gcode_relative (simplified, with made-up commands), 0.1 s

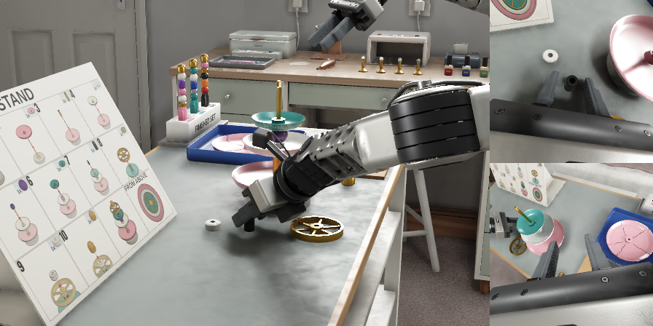R 505 -296 270, 64 42 -64, 55 -83 0, 42. L 579 39 28, 60 -47 -64, -61 -79 1, 39. Base. Camera 352 1195 484, 19 -94 -30, -98 -20 0

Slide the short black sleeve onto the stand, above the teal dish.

T2 G91 G1 X0.0 Y0.0 Z0.0 A0.0 B0.0 C0.0 S7.9
